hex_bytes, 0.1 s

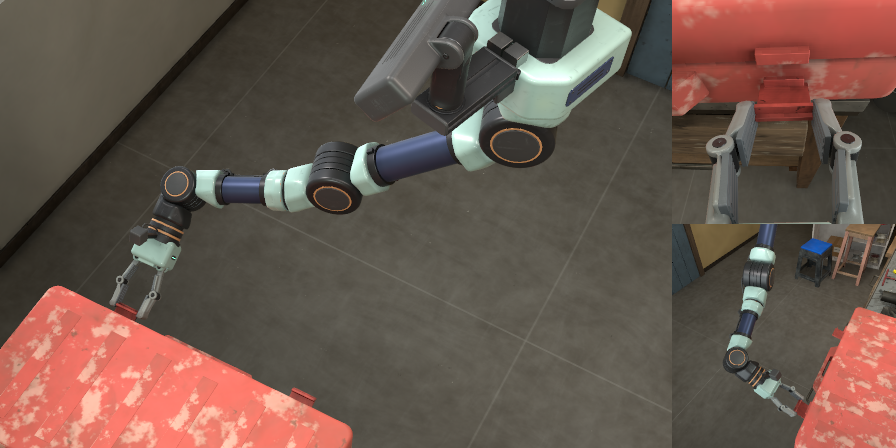R -334 1614 978, -40 46 -79, -89 0 45, 44. Base. Camera 1667, 2 81 59, 100 -2 0

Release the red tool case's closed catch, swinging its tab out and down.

7F67FC809800800800A51800800800
